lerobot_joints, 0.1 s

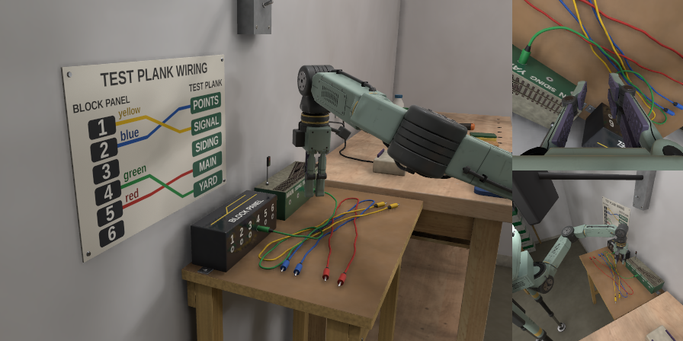R joints -44 111 82 88 -111 -97 -84, 759 -30 957, 1 0 -100, -61 79 -1, 34. Torso joints 588. Base. Camera 409 970 1304, 43 -86 -28, -90 -44 0
{"j1.pos": -44.1, "j2.pos": 111.3, "j3.pos": 82.4, "j4.pos": 88.2, "j5.pos": -110.8, "j6.pos": -97.3, "j7.pos": -84.3, "grip.pos": 28, "t1.pos": 588.1, "forward.pos": 0.0, "left.pos": 0.0, "turn_left.pos": 0.0}

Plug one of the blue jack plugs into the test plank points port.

{"j1.pos": -52.7, "j2.pos": 112.3, "j3.pos": 82.2, "j4.pos": 91.0, "j5.pos": -112.6, "j6.pos": -96.8, "j7.pos": -96.0, "grip.pos": 28, "t1.pos": 588.8, "forward.pos": 0.2, "left.pos": 0.0, "turn_left.pos": 0.0}
